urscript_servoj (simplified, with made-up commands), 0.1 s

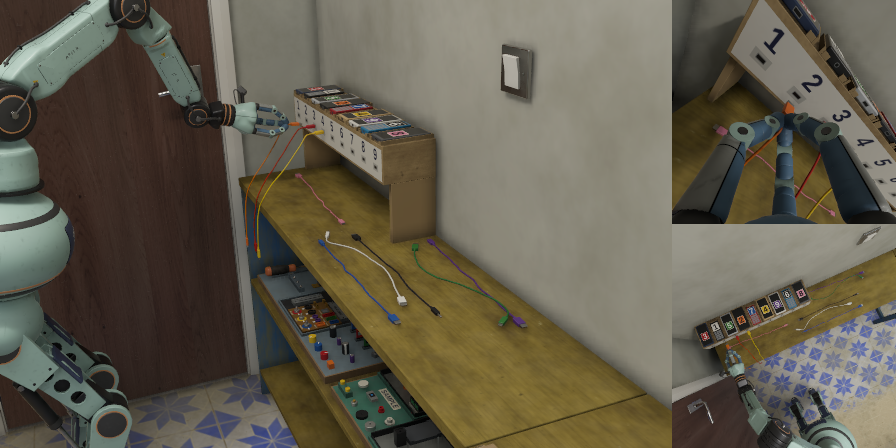R joints -25 49 97 34 -51 57, 689 217 936, 96 -3 -29, 4 -97 24, 0, tips 0 -6 148, 5 4 147, -8 5 147. Torso joints 277. Base. Camera -38 -1736 1460, 38 85 -37, 90 -43 -5
servoj([-0.4328, 0.8596, 1.6855, 0.5967, -0.8960, 0.9989])
rq_move(255)
set_thumb([0.000, -0.006, 0.148])
set_index([0.005, 0.004, 0.147])
set_middle([-0.008, 0.005, 0.147])
set_torso([0.277])
set_base([0.000, 0.000, 0.0000])

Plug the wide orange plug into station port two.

servoj([-0.4313, 0.8631, 1.6848, 0.5878, -0.9086, 1.0090])
rq_move(254)
set_thumb([0.000, 0.005, 0.143])
set_index([-0.003, -0.002, 0.142])
set_middle([0.001, -0.001, 0.142])
